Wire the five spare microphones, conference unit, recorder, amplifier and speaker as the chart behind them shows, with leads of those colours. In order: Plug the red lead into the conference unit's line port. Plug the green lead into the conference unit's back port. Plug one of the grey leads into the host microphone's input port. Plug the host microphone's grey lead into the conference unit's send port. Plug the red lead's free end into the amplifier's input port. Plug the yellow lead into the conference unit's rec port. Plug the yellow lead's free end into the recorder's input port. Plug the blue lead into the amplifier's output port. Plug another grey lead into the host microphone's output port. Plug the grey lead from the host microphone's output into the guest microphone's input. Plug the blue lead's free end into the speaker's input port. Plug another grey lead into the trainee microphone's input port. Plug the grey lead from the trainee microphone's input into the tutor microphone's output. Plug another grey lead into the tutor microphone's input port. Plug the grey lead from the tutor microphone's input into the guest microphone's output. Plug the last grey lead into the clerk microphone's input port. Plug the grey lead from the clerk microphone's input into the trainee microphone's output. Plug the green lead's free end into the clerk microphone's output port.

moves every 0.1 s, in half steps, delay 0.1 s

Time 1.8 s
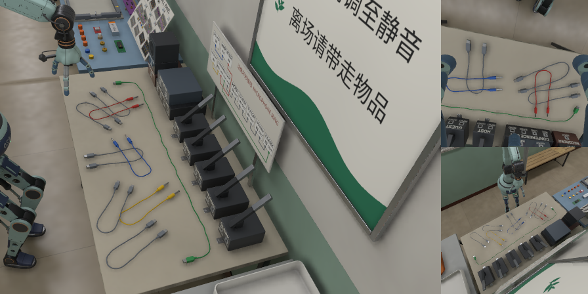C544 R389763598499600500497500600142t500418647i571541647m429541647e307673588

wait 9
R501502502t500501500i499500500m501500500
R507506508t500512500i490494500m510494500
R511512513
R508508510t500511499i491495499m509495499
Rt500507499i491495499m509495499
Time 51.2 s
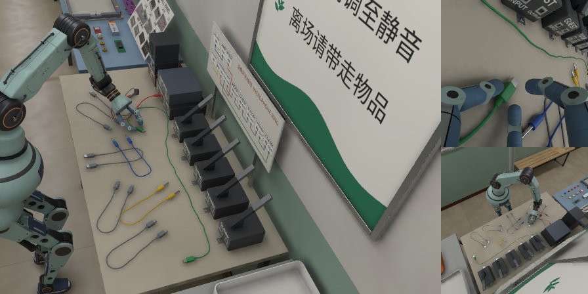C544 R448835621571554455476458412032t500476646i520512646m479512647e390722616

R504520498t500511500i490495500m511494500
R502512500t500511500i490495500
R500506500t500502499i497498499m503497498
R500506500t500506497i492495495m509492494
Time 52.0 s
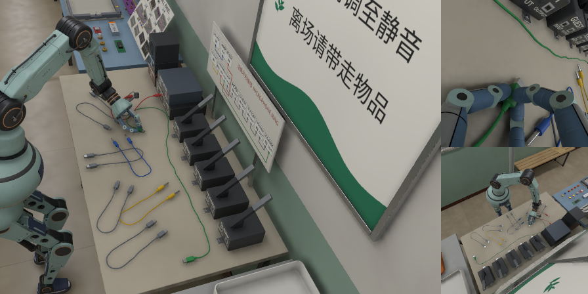C544 R449838621571554456477458412007t500487645i505503641m489510646e391724617

hold
hold
R500486500
R500466502500498502500
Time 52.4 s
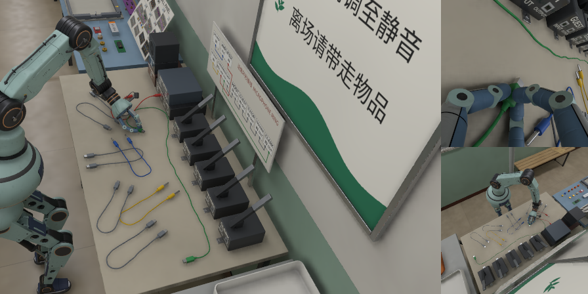C544 R449838621571554455477458412007t500486645i505503641m489510646e391724617

R502444518500488500500t500510496i496498498m512486492
R502436536498474498500t500508497i500501501m509487494
R504454558498458498500t500509496i502502502m508486494
R506478572498444496500i501501501m505487495
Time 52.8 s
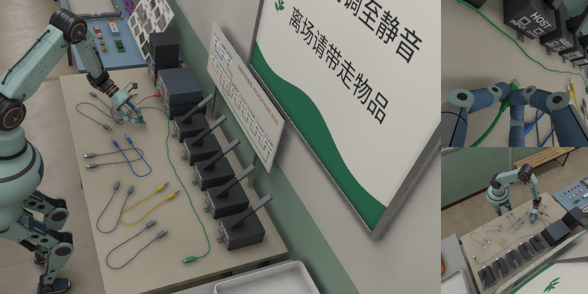C544 R450827627577554466490458410005t500485646i502501640m491510645e388716613

R506496574500440496500t500511494i499499499m505487494
R508502576500438496500t500512494i496498497m508486492
R512506578500438496500t500513493i495497496m511485491
R518510578502440496500t500513493i495497497m512484490
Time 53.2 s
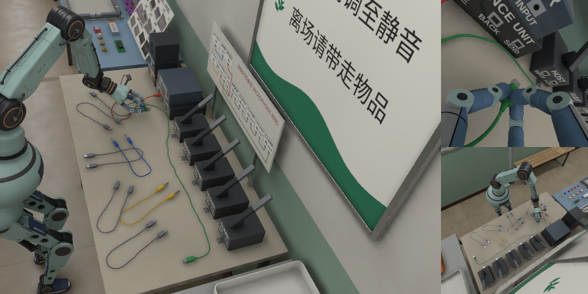C544 R452826647586551507533457416004t500486646i501501639m490509645e387713611

R530518564502454498500i497498498m511484490
R540526552502468498500t500514493
R538524534502484500500
R526516516500494500500
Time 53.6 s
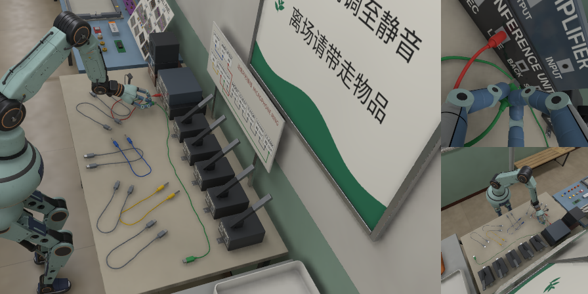C544 R459830659582550528552457426004t500485646i501500639m490509645e393718611

R514508504t500512494i500501500m508484492
Rt500510495i503502502m505486494
R502500500t500511495
Rt500509496i504502503m503489496
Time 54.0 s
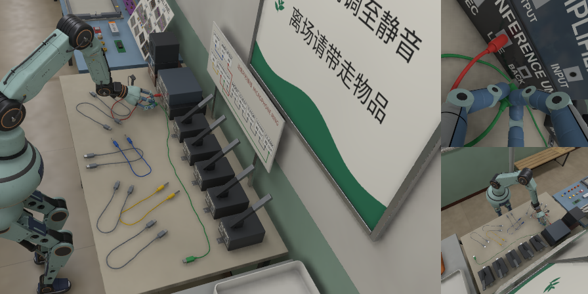C544 R461831659582550529552457426006t500485646i503501640m489509646e394719611

Rt500507497i504503503m503491497
hold
R500500500502500500500i502501501
R504498502504502498500
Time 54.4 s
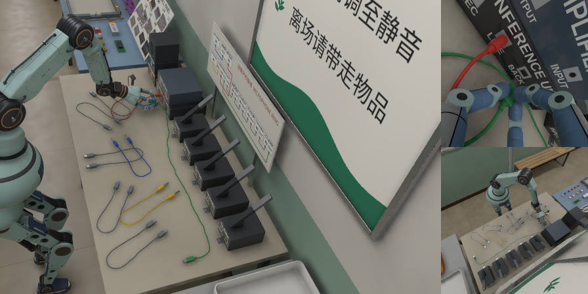C544 R461831659582550529552457426009t500485646i506504643m487509646e394719611

R508496504506504496500
R510494508508504494500
R510494508508504494500
R510496504
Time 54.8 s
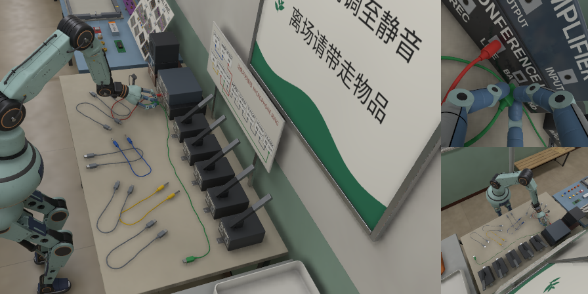C544 R463830661584545529548460422009t500485646i506504643m487509646e394721612

R512502502502502498500
R514506502500500498500
R514506500
R512502502
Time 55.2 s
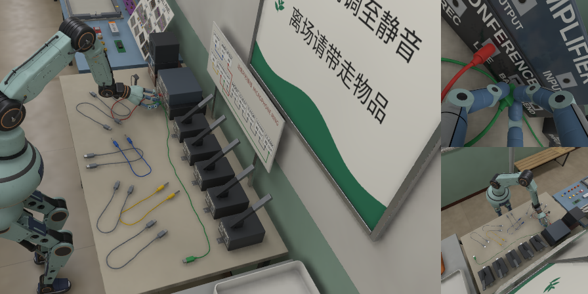C544 R466831661585544529548459422009t500485646i506504643m487509646e396723612

R510498504
R506498504t500508496i499500499m505490496
Rt500509496i497499498m507489495
Rt500511495i496498497m509488494
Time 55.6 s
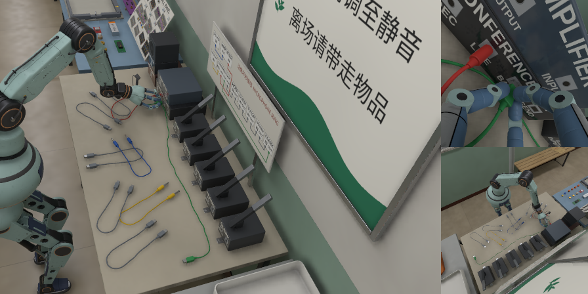C544 R467831661585544529548459422009t500485646i506503642m487509646e396723612

Rt500512494i495497497m510487493
Rt500515492i493495495m514485490
R508500504t500523486i486491488m523480481
R510500506t500524485i485491487m526478478
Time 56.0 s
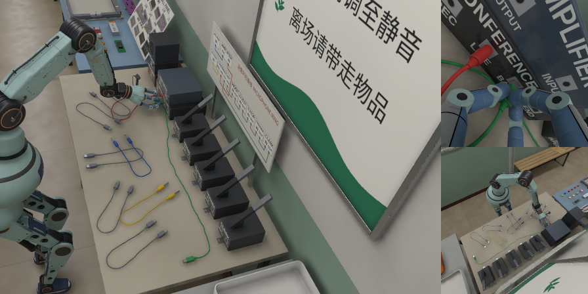C544 R467831662585544529548459422003t500486645i500500638m488509646e396723612

R514500506t500524485i487493489
R520502508
R520502508
R522502508
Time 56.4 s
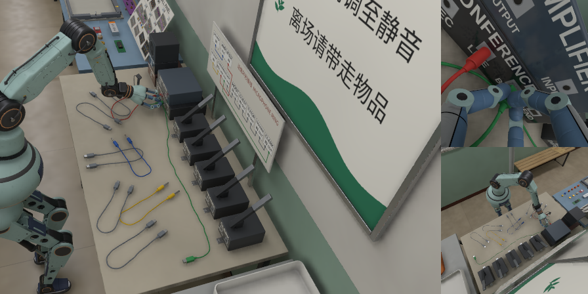C544 R468831662585545529548459422003t500486645i499500638m489509645e397724612

Rt500523486m528481477
R518502508
R518502508
hold
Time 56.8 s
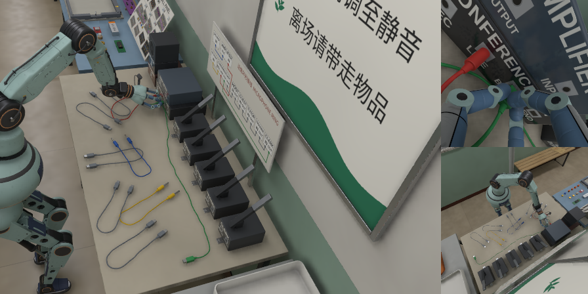C544 R469831662585545529548459422003t500486645i499500638m489509645e397724612

hold
R516502506
R518502508
R520502508
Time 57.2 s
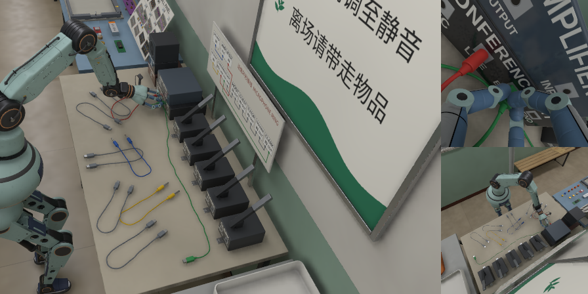C544 R470831662585545529548459422003t500487645i499500637m489510645e397724612

hold
R520502508
Rm521481481
Rt500515491i499498502m514486487
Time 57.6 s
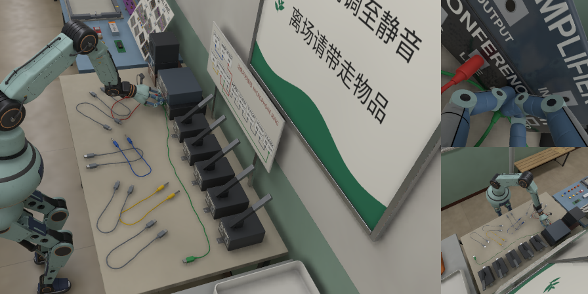C544 R471830664585544529548459422000t500492642i491496630m500506640e398725612

Rt500516490i498498501m515486486
Rt500517489m515485485
R506506496
R504506496t500515491m515488485
Rt500510495i504503506m508492492
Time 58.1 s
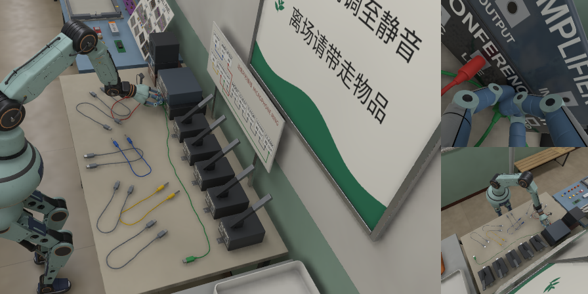C544 R471830664585544530548459422000t500491644i492494630m501504640e397724612

R504506494t500497501i517511513m493501502
Rt500486504i526516516m482507506
R504506496t500486503i527517516m481507506
Rt500484503m486504504
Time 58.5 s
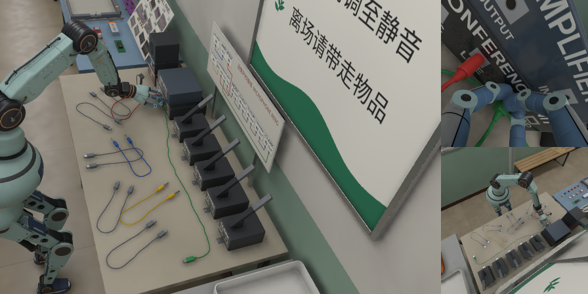C544 R471830663585544529548459422011t500483646i508504642m491511644e398725612

Rt500477504i507505504m493498502
Rt500461502i494497497m512490492
Rt500480502i483490489m525484483
Rt500499498i475486482m532481476
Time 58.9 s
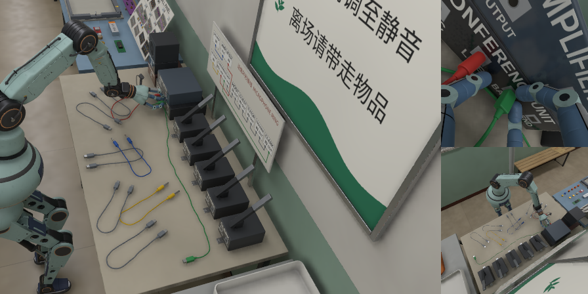C544 R471831662585544529548459422028t500451650i505503640m490507642e398725612

Rt500509498i480489486m526484482
Rt500514496i481491489m526482482
Rt500504498i489500498m514488491
Rt500495499i498505505m507492495
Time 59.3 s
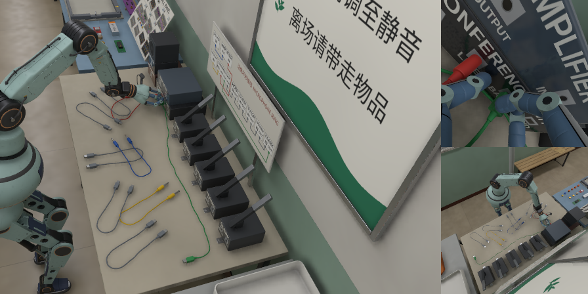C544 R472830663585544529547459422022t500463647i491488630m506500638e398724612

R496510500498500502500t500508500i520517516m475511509
R488512496494498506500t500512500m475511508
R480512490492494508500t500487500i518516514
R484510492490492510500t500477499
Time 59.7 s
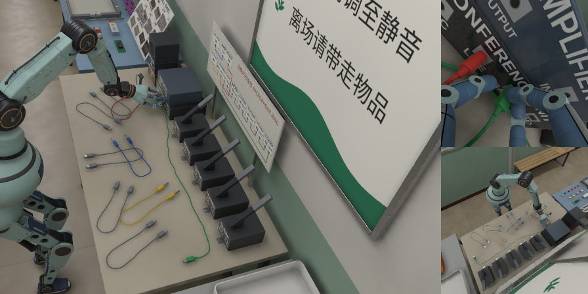C544 R470831663584547529550459424017t500469647i506501643m492511644e397724612

R494504498490492510500
R500500500494494506500t500492499i501502501m498500500
Rt500503500
Rt500509500
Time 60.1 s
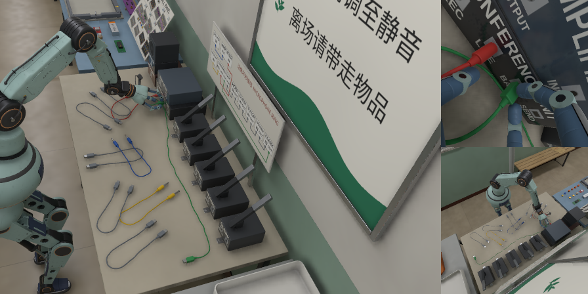C544 R468832662579553530556457429042t500447647i510506646m481511646e397721610

Rt500505500
Rt500505500
Rt500505500
hold
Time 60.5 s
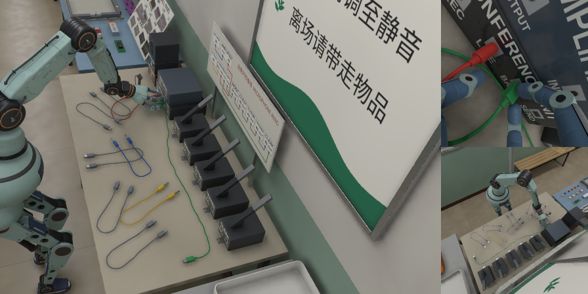C544 R468832662579553530556457429038t500454647i510506647m481511646e397721610

Rt500505500
Rt500505500
Rt500505500
Rt500505500
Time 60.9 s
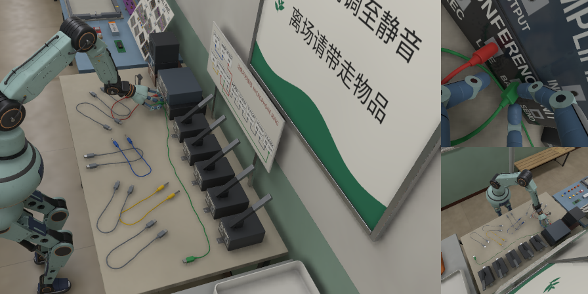C544 R468832662579553530556457429033t500461647i510506647m481511646e397721610

Rt500505500
Rt500505500
Rt500505500
Rt500505500
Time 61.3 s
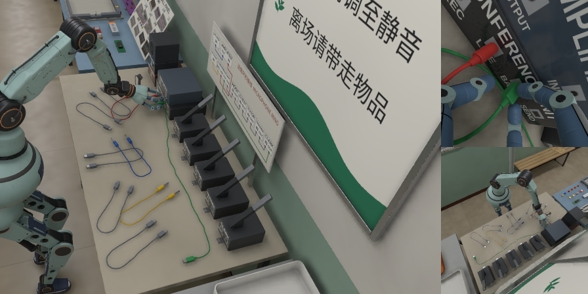C544 R468832662579553530556457429029t500467647i510506647m481511646e397721610

Rt500505500
Rt500505500
Rt500505500
Rt500505500
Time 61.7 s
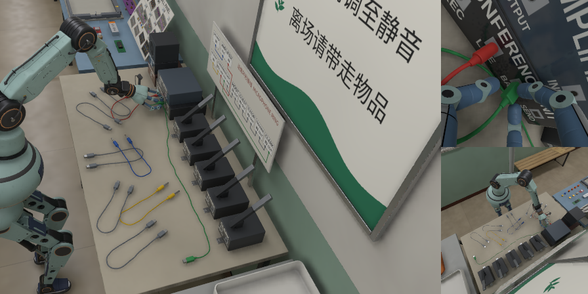C544 R468832662579553530556457429025t500472647i510506647m481511646e397721610

Rt500505500
Rt500505500
Rt500505500
Rt500505500
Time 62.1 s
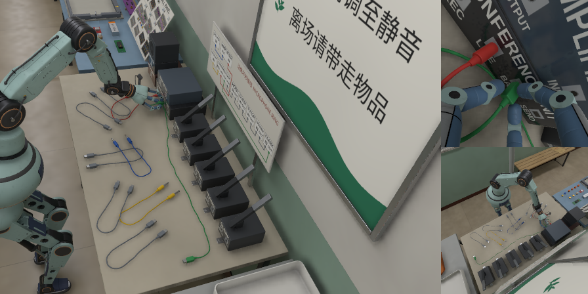C544 R468832662579553530556457429021t500479647i510506647m481511646e397721610

Rt500505500
Rt500505500
Rt500502500i499499500m501499500
Rt500507497i490494495m510494496
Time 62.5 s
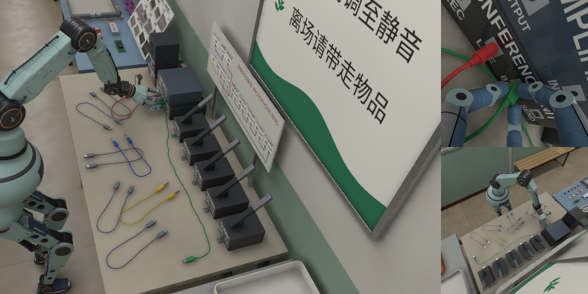C544 R468832662579553530556457429018t500484647i510506647m481511646e397721610

Rt500515491i480488486m520488488
Rt500523485i472484476m528484479
Rt500517490i481489485m521488486
R502502500t500515491i482490486m519488488
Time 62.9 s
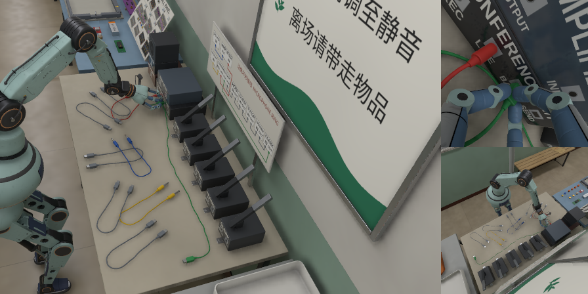C544 R468832662579553530556457429008t500487645i505503644m486509644e397721610

R506502502t500517490i480488484m521486486
R514502504t500520488i477487481m524484483
R518504506t500521487i476486479m525483481
R518504506i477487480m526484481
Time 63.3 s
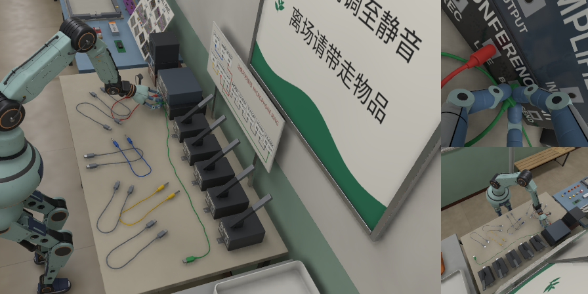C544 R469831662579553530556457429007t500487645i503502643m485508644e397721609

Ri478487482
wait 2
R516504506i480488483m526484481
R518502506
R520502506i478487481m527485481
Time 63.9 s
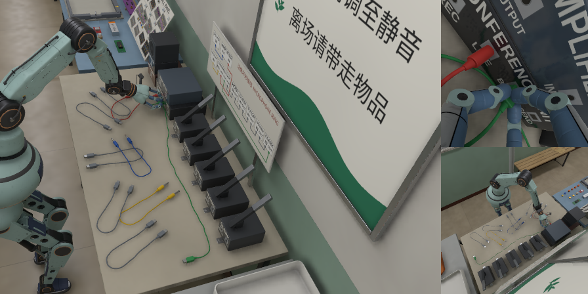C544 R469831663579553530556457429006t500487645i502501642m485508644e398721609

R520502506
Ri481489483m526484481
hold
hold
R514508506
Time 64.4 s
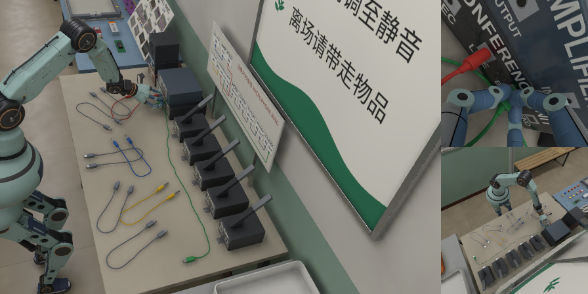C544 R470831663579553530556458429004t500487644i499500640m486509644e398721609

R514510508
R512512508
R514514506
hold
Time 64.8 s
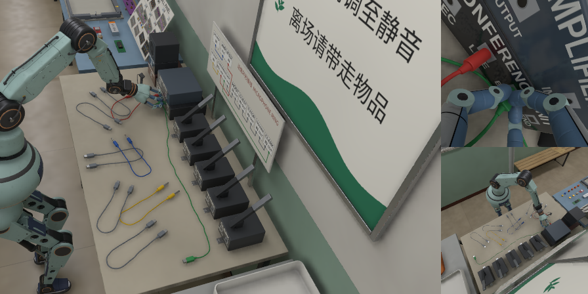C544 R470831663579553530555457429004t500488644i499500640m486509644e398722609

R516514504
R516514502
R516512502
hold
R516510504
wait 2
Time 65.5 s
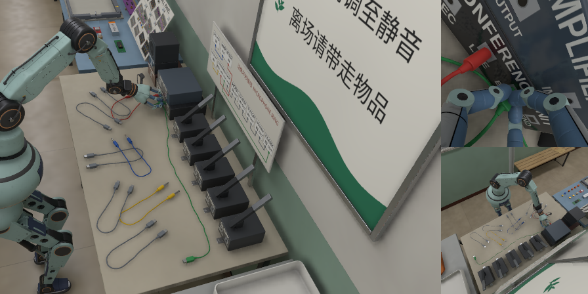C544 R470831663579553530556457429004t500488644i499500640m486509644e398721609

R508510502
R502510498t500516491i486492489m520488487
R502510498t500505497i495497496m507495496
Rt500499500i501500500m499500500
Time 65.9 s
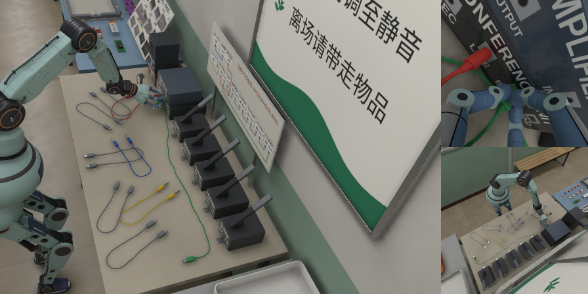C544 R470831663579552531556458428004t500487644i500500640m487510644e398721609

Rt500497500i502501500m497501500
Rt500495500i504502500m496502500
hold
Ri502502500
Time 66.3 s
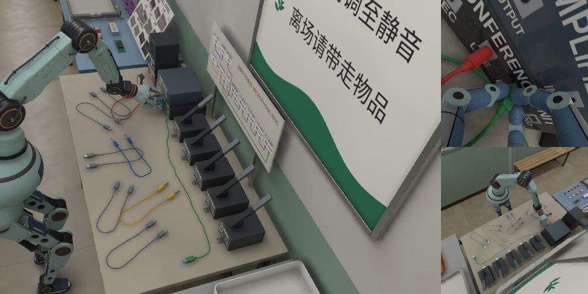C544 R470832663579553530556458429011t500483645i503502640m484511644e398722609

Rt500500499m502499500
R498502500t500501500m503498500
R492502498502500496500
R484500494502500494500
R480500492502500496500
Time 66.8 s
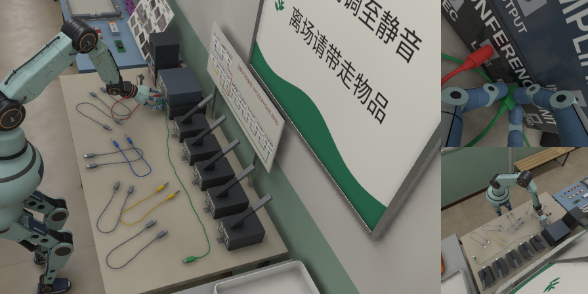C544 R469832662580551531555457428012t500482644i505504641m485510644e397722610

R482500494
R488500496i499499500
Rt500498500i507504502m499500500
Rt500497501i511506504m497501501
